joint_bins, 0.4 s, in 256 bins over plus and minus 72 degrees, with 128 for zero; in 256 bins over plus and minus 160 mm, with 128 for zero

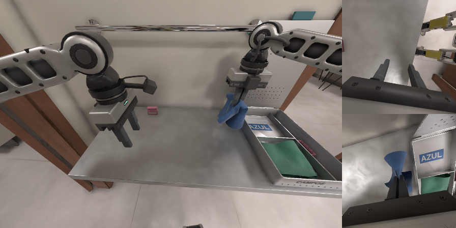R joints 106 55 -93 94 -80 99 -130, 460 -290 132, 0 0 -100, -18 -98 0, 4. L joints 94 36 -76 117 103 -96 -19, 350 81 122, -2 -12 -99, -98 22 0, 51. Torso joints 306. Base. Head -6 39. Camera 125 -8 371, 77 -8 -63, -10 -99 0

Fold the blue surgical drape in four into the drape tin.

126 148 127 125 127 125 105 0 128 128 128 128 128 128 128 117 128 128 128 128 128 128
